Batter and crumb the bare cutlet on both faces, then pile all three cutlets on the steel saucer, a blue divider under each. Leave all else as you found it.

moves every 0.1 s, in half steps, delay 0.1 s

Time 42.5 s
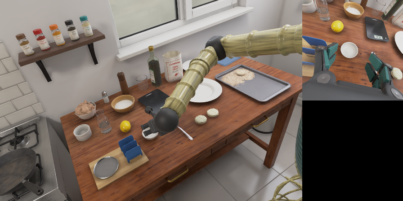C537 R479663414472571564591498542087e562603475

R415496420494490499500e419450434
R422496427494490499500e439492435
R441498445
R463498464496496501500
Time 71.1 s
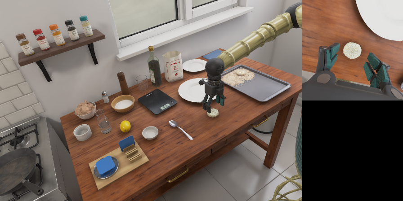C537 R560679459500600500587500549080e667592502

R498512498
R498526498500500500494
R498538500e496520497
R498540500
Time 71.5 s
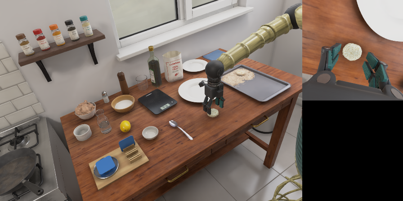C537 R560683459500600500587500549073e667593502

R500532498
R498520498
hold
hold
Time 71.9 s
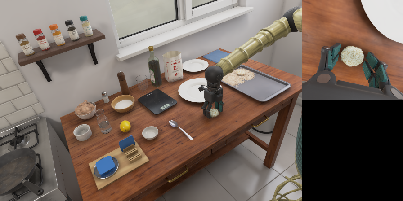C537 R559689459500600500587500549073e665596502

R500498500500500500481
hold
R500500498
hold
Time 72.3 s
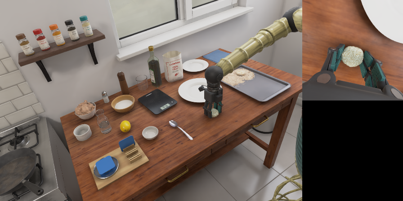C537 R559689459500600500587500549055e665596502

R500498498
R500490500
R500480500
R500466498
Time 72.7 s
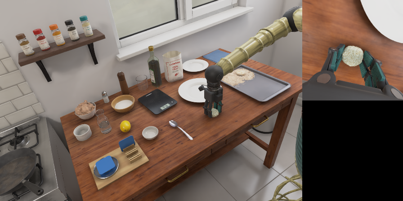C537 R559688459500600500587500549055e665596502

R500458498
R500462500
R500474498
R500486498
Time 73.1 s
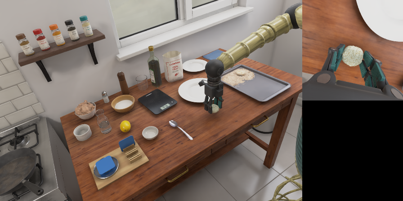C537 R559680459500600500587500549055e667592502

hold
hold
R489488495
R476472487e480510503
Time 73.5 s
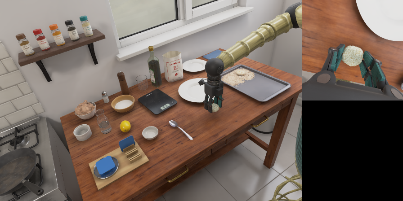C537 R559679459500600499587500549055e667592502

R457452477e462514505
R439438467
R425440461
R416454454
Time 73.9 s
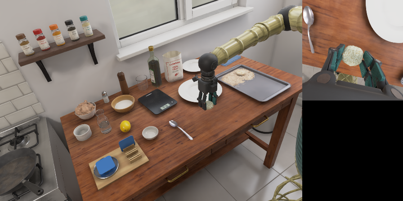C537 R549668453500600500587500549055e659594503

R407474451e391536496
R400488446e384542489
R398498444e379536483
R398500444e382530479
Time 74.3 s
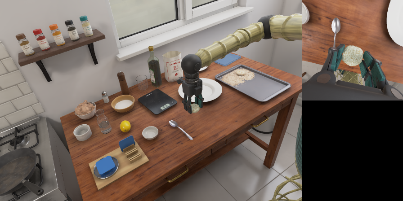C537 R528663443501600499587500549055e635601503

R398500444e384528472
R398498446e387522468
R398498446e391516465
R398498446e392516459
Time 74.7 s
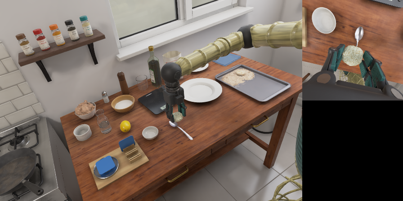C537 R506664431501600499587499549055e609606497

R398500444e395514455
R398500444e399510450
R398498446e402508446
R398498446e406504443
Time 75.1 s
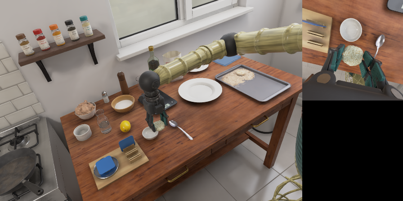C537 R483663419501600499587499549055e585609487

R398500446e408502439
R398500446e411498437
R398498446e413494432
R399498448e416492428
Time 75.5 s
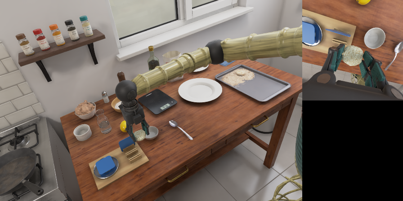C537 R460663408501600499587499549055e564610473

R399502448e420492423
R399506448e423492419
R403518450e429496414
R412534455e437500413
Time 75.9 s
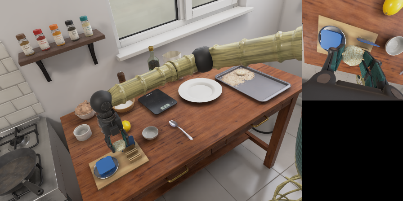C537 R438665396502600499587499549055e545608456

R423548461e449506418
R437554468e460512426
R461550481e477516448
R481540492
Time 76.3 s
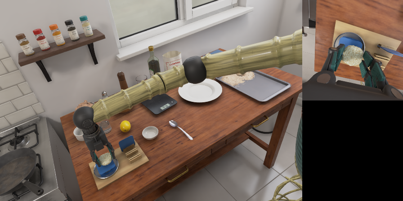C537 R423675388502600499587499549055e533609437

R492526501
R498514502501500504515
R500506502
hold
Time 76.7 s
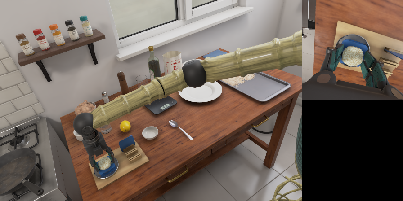C537 R421680387500600500587500549068e532611432

hold
hold
hold
R500488500500500500503
R502474500502500500510
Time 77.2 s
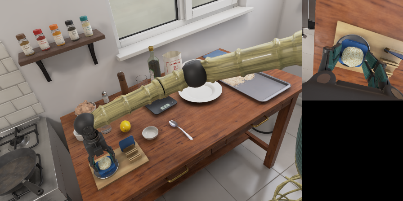C537 R421680387500600500587500549070e532611433

R506460501506500503500
R512454500513500508507
R521464503526500515500
R531480506537500520505e512484533
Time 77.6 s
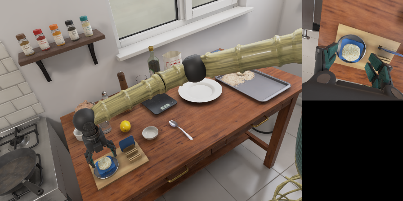C537 R423671388495600508587501549086e532607437

R537494509543500523500
R544502515545500524500
R551510522545500524500
R558516529547500524500e515494526
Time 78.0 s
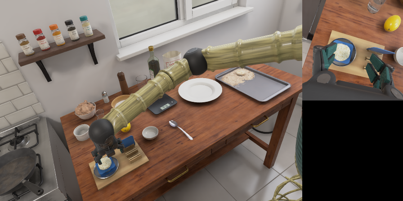C537 R432670390477589539587501549091e535603444

R561522533548500526500e515504520
R559524535545500524500e510504513
R551524538541502521500e507504509
R539522537535502518500e505502505
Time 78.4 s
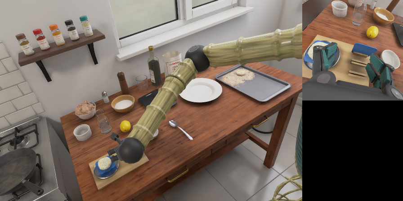C537 R445675398462565565587501550091e539603449

R526516529526500513500e504504503
R515508520515500506500
R509504509506502501500
hold
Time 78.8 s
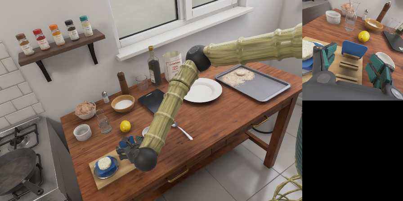C537 R450678404457551575587500550091e540603451

R500500500502500500500
hold
R498502500
R497506504
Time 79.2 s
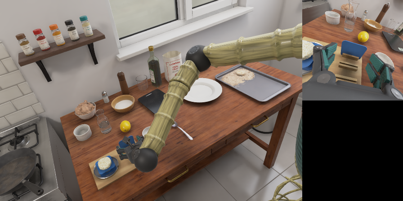C537 R450678404457550575587500550091e540603451

R493510511500500500497
R490514517
R489516522500500500495
R490512519
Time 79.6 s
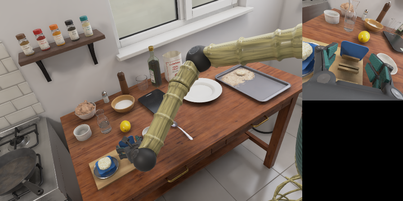C537 R448680407457550575587500550087e540604451

R493506511
hold
R500500502
R500500500500500500485
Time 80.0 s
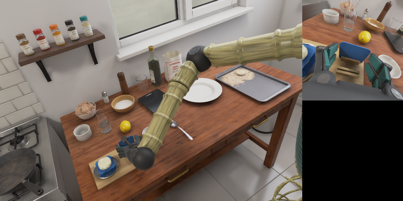C537 R447682409457550575587500550086e540604451

R500500500
hold
R500500500500500500493
R500498500
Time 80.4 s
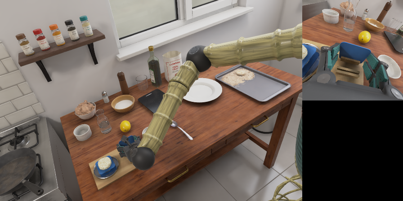C537 R447682409457550575587500550075e540604451

R500490500500500500504
R500480500
R500464500
R500454500e501484510
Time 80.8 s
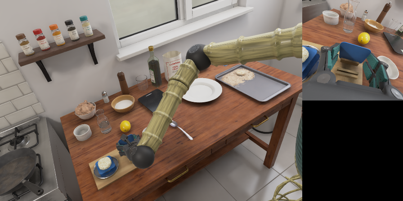C537 R447679409457550575587500550075e540603452

R500460498e503486510
R502476500
R500488498
R500496498
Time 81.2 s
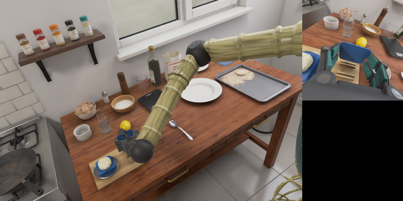C537 R447671409457550575587500550075e540599454

hold
hold
R494500497492500497500
R487498492483500492500
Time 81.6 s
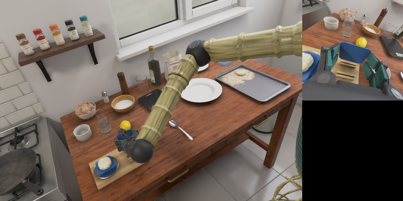C537 R447671409457551575587500550075e540599454

R476498483472500483500
R466498474461500477500
R462496473454500474500e502508500
R460496471450498474500e502512498
